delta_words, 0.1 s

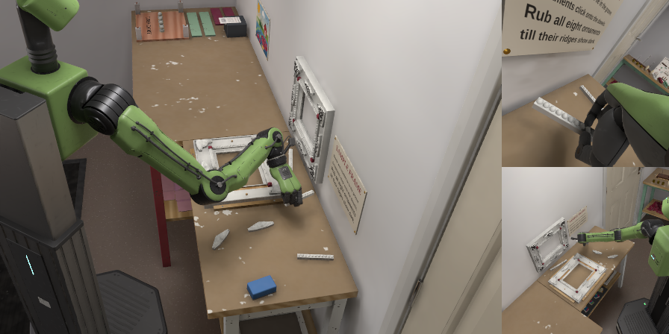R 169 1097 1132, 9 99 -6, 47 -9 -88, 3, tips 18 34 106, 19 59 108, 6 44 63, -10 42 56. Base. Camera 1171, 2 64 77, 100 -3 0

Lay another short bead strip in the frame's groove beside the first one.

R left 22 up 5 away 3 tipnear 1 ccw 9 tipright 2 close 3t501505498i501494497m500500501r500500500 B500500500
